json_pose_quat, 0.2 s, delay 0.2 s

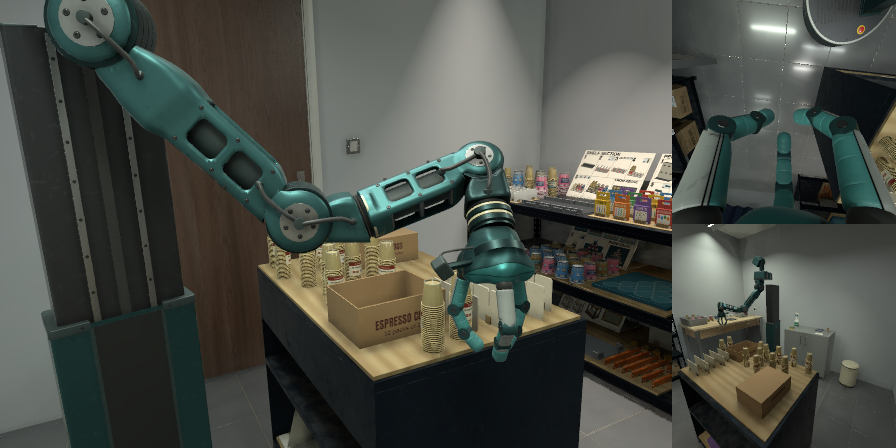R 391 368 225, 5 -4 -100, -81 59 -6, 27, tips 0 -22 152, 19 11 152, -19 11 152. Base. Camera 759 -144 534, -80 56 -22, 59 81 -5
{"arm": {"position": [0.391, 0.368, 0.225], "rotation": [0.014, -0.453, 0.891, -0.028], "gripper": 0.027, "thumb": [0.000, -0.022, 0.152], "index": [0.019, 0.011, 0.152], "middle": [-0.019, 0.011, 0.152]}, "base": [0.000, 0.000, 0.000]}

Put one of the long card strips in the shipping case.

{"arm": {"position": [0.394, 0.369, 0.224], "rotation": [0.013, -0.453, 0.891, -0.028], "gripper": 0.028, "thumb": [0.000, -0.023, 0.153]}, "base": [0.052, 0.003, 0.108]}
